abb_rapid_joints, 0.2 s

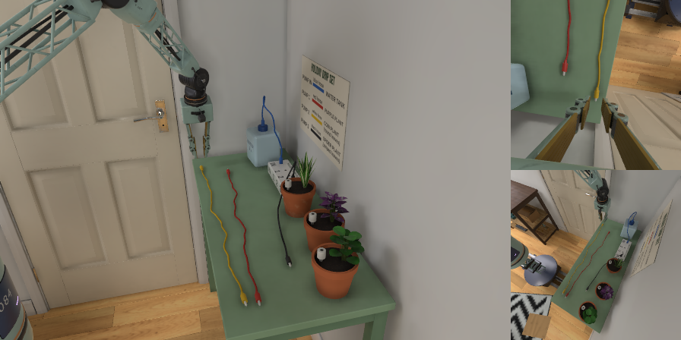R joints -47 60 79 13 34 -54, 656 739 89, -1 17 -98, -100 -3 0, 30. Torso joints 232. Camera 572 -754 776, 19 86 -47, 97 -22 -3
MoveAbsJ [-47.3,59.8,79.2,12.5,34.4,-54.4], vmax, fine, tool0;
g_MoveTo 30.2;
Set_torso [232.2];

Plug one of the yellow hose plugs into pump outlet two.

MoveAbsJ [-47.0,61.4,79.5,13.3,32.8,-56.0], vmax, fine, tool0;
g_MoveTo 30.1;
